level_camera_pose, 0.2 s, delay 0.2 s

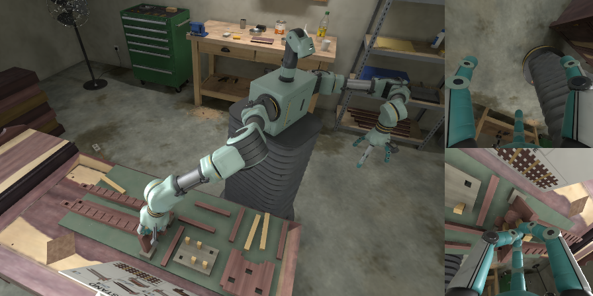R -230 791 449, -30 95 10, -89 -32 32, 0, tips 0 0 142, 11 1 144, -9 1 144. L 667 740 788, 0 100 0, -72 0 -70, 142, tips 0 82 147, 71 -41 147, -71 -41 147. Base. Camera 969, 2 67 74, 100 -3 0
R442698362470595510411468532000t500500500i500500500m500500500 L667685447500600500428500430142t500500500i500500500m500500500 B500500500

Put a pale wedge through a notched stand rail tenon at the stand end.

R442700363470595510411468532010t500489503i505506502m495506502
